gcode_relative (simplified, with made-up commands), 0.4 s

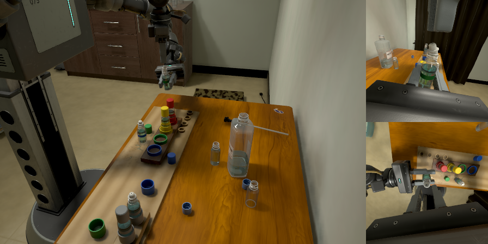R 438 134 252, 0 0 -100, 39 -92 0, 27. L 449 119 159, 18 -98 -4, -98 -17 -14, 28. Base. Camera 794 -728 590, -26 79 -55, 95 31 -2

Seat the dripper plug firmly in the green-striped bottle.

T1 G91 G1 X-0.5 Y-0.4 Z-8.3
T2 G91 G1 X9.4 Y4.5 Z1.9 A6.1 B-11.2 C-0.8 S19.1
